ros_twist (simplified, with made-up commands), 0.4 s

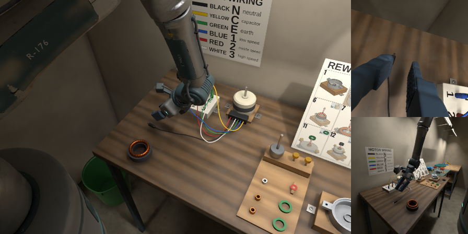R 561 106 911, 2 67 -74, 99 7 9, 28. Camera 126 -402 1557, 48 50 -72, 65 -75 -8

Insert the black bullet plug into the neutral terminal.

twist: {linear: {x: -0.055, y: 0.023, z: -0.077}, angular: {x: 0.72, y: 0.08, z: 0.00}}
gripper: {position: 0.028}
